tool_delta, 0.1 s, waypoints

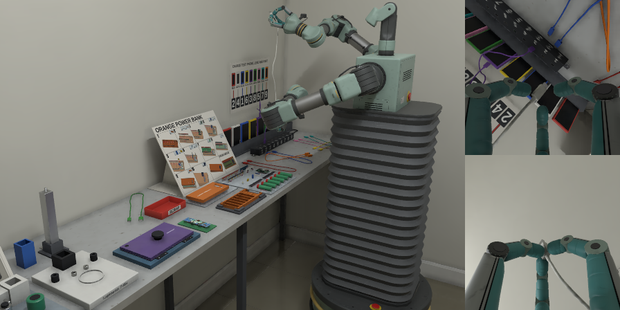R 186 -16 2194, -77 -42 49, -35 91 23, 10, tips 0 -6 132, 14 8 132, -14 8 132. L 206 500 2173, -37 70 61, 33 71 -62, 36, tips 0 26 132, 23 -13 132, -22 -13 132. Base. Camera 679, 0 29 96, 100 0 0

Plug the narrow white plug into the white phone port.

R499500500500500501490t500511491i473493479m526489477 L502500500500503503498t500499500i499501500m501501499 B500500500
